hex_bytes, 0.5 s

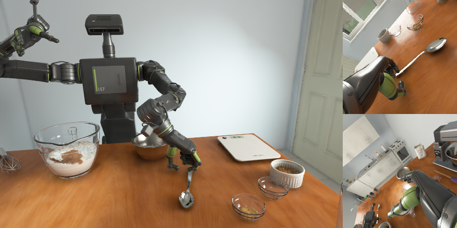R -455 -41 783, 78 40 -48, -57 13 -81, 96, tips 15 -12 123, 21 106 124, 4 106 125, -13 107 122, -28 104 102. L 31 373 617, 1 100 0, -98 1 19, 14, tips 17 -26 106, 18 -67 108, 6 -44 74, -10 -40 66, -22 -39 60. Camera 383, -1 28 96, 100 2 0

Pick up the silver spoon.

7FE8067FE8008008000008008008008008008008008008008008008008008008007FC7FF899800800800DA8800800800800800800800800800800800800800800800
